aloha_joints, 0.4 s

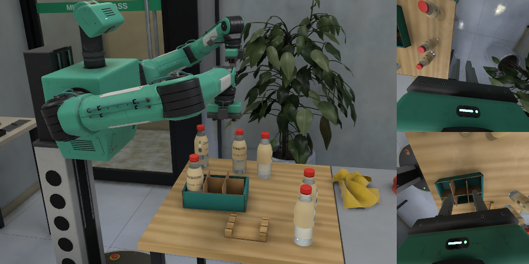R joints 105 15 -96 103 -77 85 -6, 490 33 992, -1 -2 -100, 100 6 -1, 47. L joints 100 70 -71 114 106 -114 49, 465 385 1120, 0 0 -100, -2 100 0, 15. Torso joints 578. Base. Camera 724 -1222 1493, -23 91 -35, 97 24 -4
[1.750, 1.218, -1.237, 1.985, 1.849, -1.997, 0.854, 0.13, 1.827, 0.254, -1.683, 1.803, -1.337, 1.491, -0.109, 0.43, 0.578, 0.000, 0.000, 0.000]

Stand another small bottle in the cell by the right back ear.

[1.751, 1.218, -1.236, 1.986, 1.851, -1.997, 0.856, 0.13, 1.781, 0.001, -1.678, 1.363, -1.349, 1.523, -0.287, 0.48, 0.577, 0.000, 0.000, 0.000]
